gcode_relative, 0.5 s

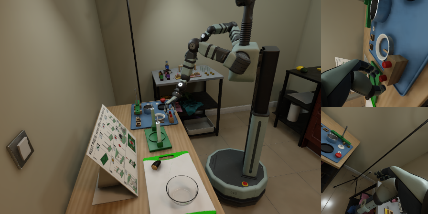R 464 -234 1157, 6 10 -99, 98 17 8, 81, tips 13 -10 103, 18 89 104, 3 90 105, -11 90 102. L 469 343 912, -27 48 -83, -87 -50 0, 30, tips 13 -18 105, 20 -60 106, 5 -61 106, -8 -34 55. Base. Camera 81 1391 1529, 36 -82 -45, -93 -37 -7

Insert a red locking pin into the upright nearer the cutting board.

T2 G91 G1 X0.5 Y0.3 Z-6.6 A0.0 B0.0 C0.0 S30.8
